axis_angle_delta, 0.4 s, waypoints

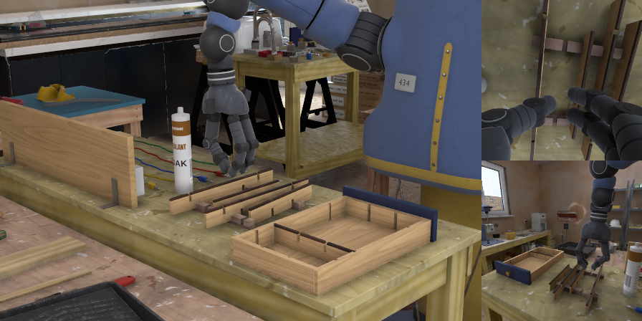R 656 -154 92, -1 11 -99, -7 99 11, 13, tips 0 -19 176, 15 17 178, -15 17 178. Camera 1707 989 550, -66 -70 -28, -72 69 -2

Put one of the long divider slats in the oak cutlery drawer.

position: -1.1 -3.4 -1.2; rotation: -0.13 0.06 -0.99 4.3; gripper: 1.3; thumb: 0.0 0.0 0.0; index: 0.0 0.0 0.0; middle: 0.0 -0.1 0.0
